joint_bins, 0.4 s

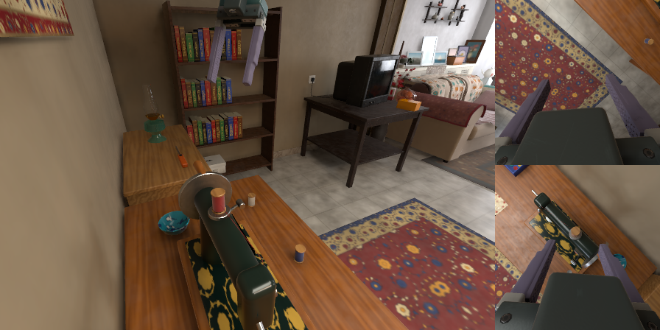R joints 28 45 -40 94 34 -67 39, 435 -270 511, 49 -4 -87, -8 -100 0, 62. L joints 58 46 -56 75 66 -94 22, 397 295 569, 0 0 -100, 0 -100 0, 80. Torso joints 1006. Camera 849 -85 577, -82 -30 -48, -34 94 0

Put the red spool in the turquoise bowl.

133 110 126 98 107 154 128 198 128 128 128 128 128 128 128 255 128
